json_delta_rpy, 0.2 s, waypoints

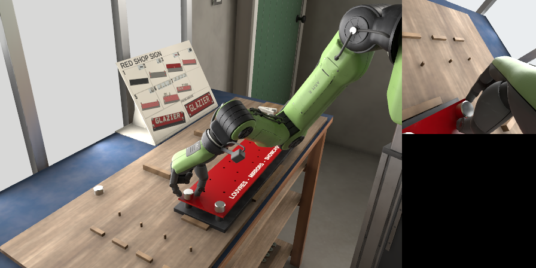R 441 -335 68, -7 -11 -99, 83 -56 0, 16, tips 15 25 125, 15 68 126, 6 44 73, -10 40 65. Base. Camera 834 242 579, -53 -71 -45, -80 60 1

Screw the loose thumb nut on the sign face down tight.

{"arm": {"position": {"x": -0.4, "y": -0.6, "z": 0.3}, "rotation": {"roll": 1.2, "pitch": -0.9, "yaw": -2.8}, "thumb": {"thumb_x": 0.1, "thumb_y": 0.1, "thumb_z": 0.1}, "index": {"index_x": -0.3, "index_y": -0.7, "index_z": -0.1}, "middle": {"middle_x": -0.4, "middle_y": -0.3, "middle_z": 1.5}, "ring": {"ring_x": 0.0, "ring_y": 0.0, "ring_z": 1.2}}}
